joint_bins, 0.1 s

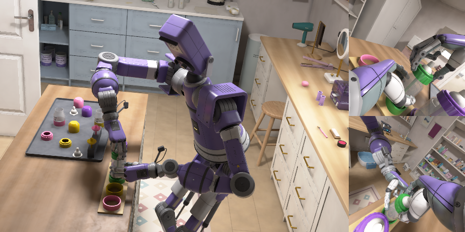R joints 122 27 -99 101 106 -47 -18, 451 61 144, 0 -1 -100, 5 100 -1, 47, tips 15 16 124, 24 78 126, 6 77 125, -10 41 60. L joints 26 51 -36 129 -7 -25 127, 447 67 79, 31 -90 -31, -95 -33 0, 49, tips 15 -16 124, 24 -79 126, 6 -79 126, -10 -43 55. Torso joints 438. Base. Camera 1128 1507 1155, -48 -75 -46, -86 49 10

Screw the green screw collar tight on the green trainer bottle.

142 126 113 139 101 138 182 86 128 128 128 128 128 128 128 128 128 128 128 128 128 128 128 128 128 128 128 90 128 128 128 128 128 128 128 128 128 128 128 128 128 128 128 128
